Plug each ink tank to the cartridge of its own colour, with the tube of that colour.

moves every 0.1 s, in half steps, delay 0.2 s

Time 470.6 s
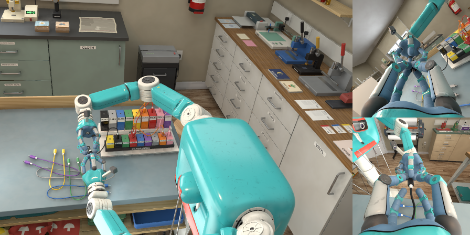C534 R445726508531526408427568495033t500477623i523500623m500523623r477500623e495702585 L447727501470475592595500531005t500511622i506500622m500492622r484500623e504721395

Rt500505500i495500500m500496500r506500500
Rt500505500i495500500m500496500r505500500
Rt500505500i495500500m500496500r506500500 Li492499496m501513493r514499494
Rt500505500i494500500m500496500r506500500
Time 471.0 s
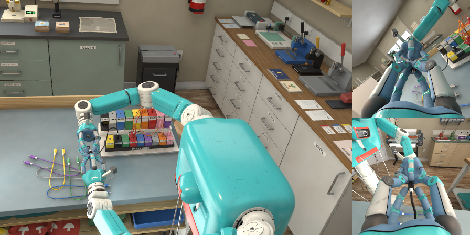C534 R446726507531521407428569492021t500484623i516500623m500518623r484500624e495703585 L447727501470474592595500531005t500511622i506500622m500492622r484500623e504721395

Rt500505500i494500500m500495500r501500499
Rt500505500i494500500m500495500r500500499
Rt500505500i494500499m500499500
Rt500505500i494500500m500501500 Li492499495m501513493r513499493
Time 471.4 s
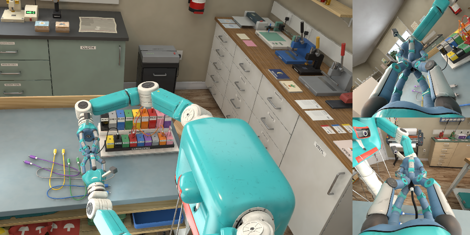C534 R446726507531522407428569492011t500490623i510500624m500514623r486500624e495703585 L447727501470474592595500531005t500511622i506500623m500492622r485500623e504721395

Rt500503499i495500498m500495498r505500498 Li492499495m501513492r514499493
Rt500506496i490500494m500487494r512500495 Li492499495m501513492r514499493
Rt500510493i484500489m500481490r518500491 Li492499495m501513492r514499493
Rt500511493i484500489m500482490r518500490 Li492499496m501513493r514499493
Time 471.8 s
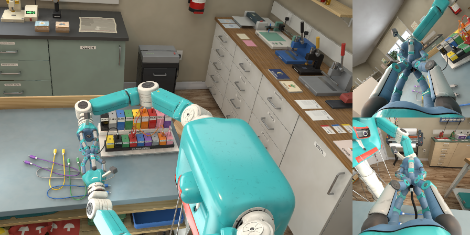C534 R446726507531522407428569492009t500492624i508500624m500514624r485500623e495703585 L447727501470474592595500531005t500511622i506500623m500492622r485500623e504721395

Li492499496m502513493r514499493
Rt500510494 Li492499496m502513493r514499493
Li492499495m502513492r514499493
Li492499495m502513492r514499493
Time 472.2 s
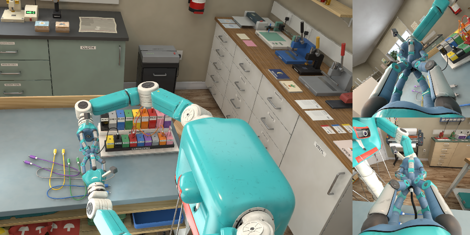C534 R446726507531522407428569492007t500493623i507500623m500513623r487500623e495703585 L447727501470474592595500531005t500511622i506500623m500492623r485500623e504721396

Li492499495m502513492r514499493
Li492499496m502513492r514499493
Li492499496m502513492r514499493
L502498499i492499496m502513492r514499493
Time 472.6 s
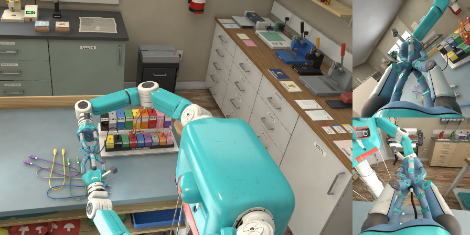C534 R446726507531522407428569492007t500493623i507500623m500513623r487500623e495703585 L447727501470474592595500531005t500511622i506500623m500492622r485500623e504721396

Li492499496m502513492r514499493
Ri485501491m499482490r517501491 Li492499495m502513492r514499493
Ri485501491m499483491r517501491 Li492499495m502513492r514499493
Ri485501491m499483491r517501491 Li492499495m502513492r514499493
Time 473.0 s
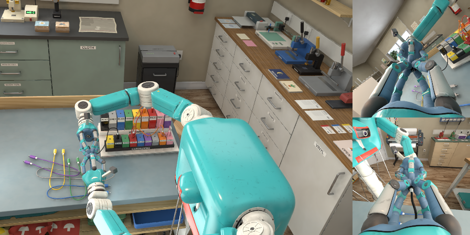C534 R446726507531522407428569492007t500493623i507500623m500513623r487500623e495703585 L447727501470474592595500531005t500511622i506500623m500492622r485500623e504721395

Rt500518487i473501479m499471479r529501480 Lt500497499i496500498m501507497r507500497
Rt500528475i462501460m499459460r540501461 L503498501500498500500t500501500i500500501m500500501r501500500
R498492513501500502500t500531468i459501449m499456450r543501451e503508501 Lt500501500i501500500m500499500r499500500
R492482530t499530470i460501451m499456450r543501451e505510502 Lt500503500i502500500m500498500r497500500
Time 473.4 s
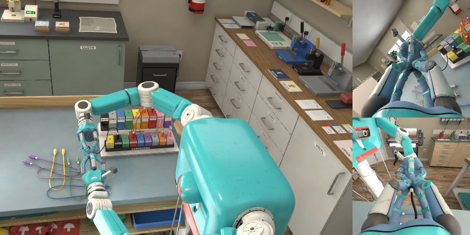C534 R446726507531522407428569492006t500494622i506500623m500513623r487500623e495703585 L447727501470474592595500532006t500511623i506500623m500491623r484500623e504721395

R487474558506500503500m499456449r543501451e507504505 Lt500504500i503500499m500497499r496500500
R483470588517500506500t499529472i461501452m499456449r543501451e511502507 Lt500509500i514500500m500489500r491500500
R486476609530500508500t499529472i461501452m499456449r543501451e514486513 L507500489m500489500r495500500
R495488618540502510500e516458521 L514506469r498500499
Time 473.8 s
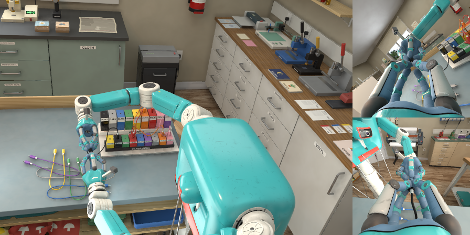C534 R443723516531526408427568495004t500495621i505500622m500513623r488500622e497704586 L447727501469474592595500532013t500515623i509500623m500489623r481500624e504721395

R501494619546502513500e518438524 L521514440
R501496619547502515500e521438520 L531522413r501500500
R499498620547502515500e521440516 L536526401
R500500622547502515500e516446512 L535524404
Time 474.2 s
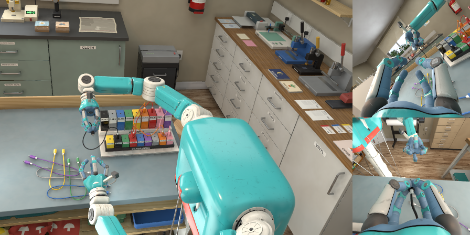C534 R442722542526555420422560516004t500495621i505500622m500512623r488500622e501693591 L451730492469475591595500532029t500521623i521500623m500479623r478500623e507725382

R501500619547502515500t499529473i461501453m499456449r543501451 L528520424
R501498619547504515500t499529473i461501453m499456449r543501451 L519512445
R501500619547504515500t499529473i461501453m499456449r543501451 L513506470
R500504617547504515500t499529473i461501453m499456449r543501451 L506500487
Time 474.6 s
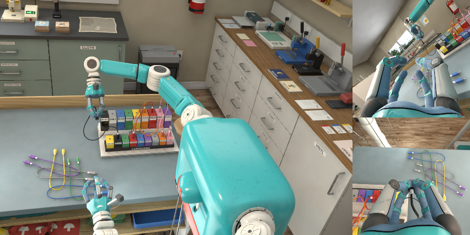C534 R441723572515584448416539538004t500495621i505500622m500512623r488500622e505683593 L457736472469475591595500533029t500521623i522500623m500478623r478500623e512727365

R499516616545504514500t499529473i461501453m499456448r543501450
R498530614542502513500t499528473i461502453m499456448r543501450 L501498502
R497542605538500511500t499528473i461502453m499456448r543501450
R497546592533500509500t499528473i461502453m499456447r543501449
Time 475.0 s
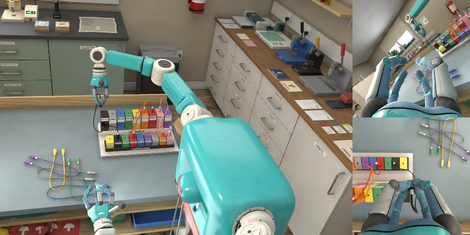C534 R441726595506596474415519549004t500495621i505500622m500512623r488500622e509679595 L458736470469474592595500532029t500521623i522500623m500478623r478500623e512727364

R497542571526500506500t499528473i461502453m499456447r543501449
R498530549519500505500t499528473i461502453m499456447r543502449
R500516528511500503500t499528474i461502454m499456447r543502450
R501504511t499528474i461502454m499456447r543502449
